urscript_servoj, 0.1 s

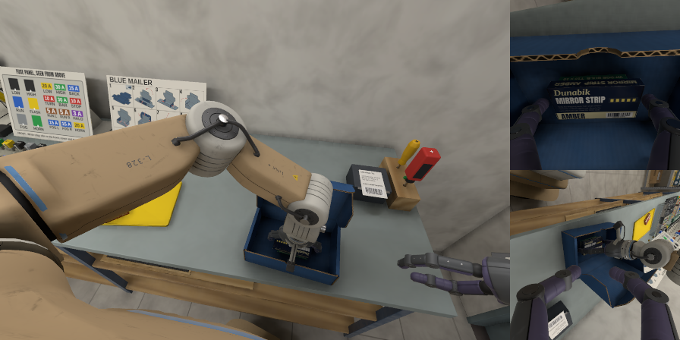R joints 78 65 -84 124 -47 12 56, 331 -166 1096, 7 71 -70, -11 70 71, 36, tips 0 -26 146, 0 26 147. L joints 80 -9 -121 75 -60 -18 96, 393 50 887, 26 4 -97, -16 99 0, 121, tips 0 69 146, 0 -68 147. Torso joints 640. Base. Head 25 47. Camera 88 31 1509, 62 29 -73, 42 -91 0
servoj([1.3539, 1.1290, -1.4689, 2.1660, -0.8188, 0.2142, 0.9739]) # right
rq_move(183) # right
set_thumb([0.000, -0.026, 0.146]) # right
set_index([0.000, 0.026, 0.147]) # right
servoj([1.3952, -0.1611, -2.1125, 1.3073, -1.0541, -0.3078, 1.6715]) # left
rq_move(11) # left
set_thumb([0.000, 0.069, 0.146]) # left
set_index([0.000, -0.068, 0.147]) # left
set_torso([0.640])
set_base([0.000, 0.000, 0.0000])
set_head([0.4365, 0.8205])

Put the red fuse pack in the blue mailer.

servoj([1.3979, -0.1580, -2.1106, 1.3133, -1.0563, -0.3085, 1.6734]) # left
rq_move(13) # left
set_index([0.000, -0.067, 0.147]) # left
set_base([0.000, 0.000, 0.0001])
set_head([0.4376, 0.8205])
